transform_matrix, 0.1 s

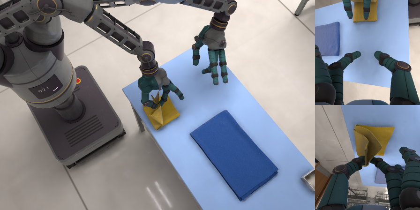R 545 453 908, 34 -8 -94, 1 100 -8, 1, tips 0 -18 233, 37 124 232, 0 12 234, -37 124 232. L 495 765 925, 22 -50 -84, -97 0 -25, 49, tips 0 40 231, 37 -164 206, 0 -37 234, -37 -161 209. Camera 1093 177 2396, -34 17 -93, 54 84 -5
right matrix: -0.941 0.008 0.338 0.545 -0.021 0.996 -0.082 0.453 -0.337 -0.084 -0.938 0.908; gripper: 0.001; thumb: 0.000 -0.018 0.233; index: 0.037 0.124 0.232; middle: 0.000 0.012 0.234; ring: -0.037 0.124 0.232
left matrix: -0.128 -0.967 0.221 0.495 -0.865 0.000 -0.502 0.765 0.485 -0.255 -0.836 0.925; gripper: 0.049; thumb: 0.000 0.040 0.231; index: 0.037 -0.164 0.206; middle: 0.000 -0.037 0.234; ring: -0.037 -0.161 0.209

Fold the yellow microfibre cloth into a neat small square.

right matrix: -0.938 0.000 0.346 0.545 -0.037 0.994 -0.099 0.469 -0.344 -0.105 -0.933 0.894; gripper: 0.000; thumb: 0.000 -0.001 0.226; index: 0.037 0.125 0.232; middle: 0.000 -0.010 0.225; ring: -0.037 0.125 0.233
left matrix: -0.127 -0.967 0.219 0.495 -0.864 -0.001 -0.504 0.764 0.488 -0.254 -0.835 0.925; gripper: 0.050; thumb: 0.000 0.041 0.231; index: 0.037 -0.164 0.207; middle: 0.000 -0.038 0.235; ring: -0.037 -0.164 0.206
